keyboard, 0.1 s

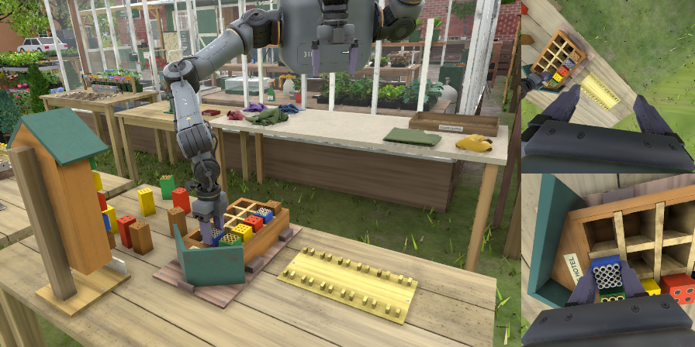R -161 551 895, 1 100 0, 53 0 84, 43. L 206 131 1077, 0 100 0, 100 0 5, 94. Base. Camera 657, -2 38 93, 100 5 0

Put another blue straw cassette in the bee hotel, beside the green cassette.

R> z15
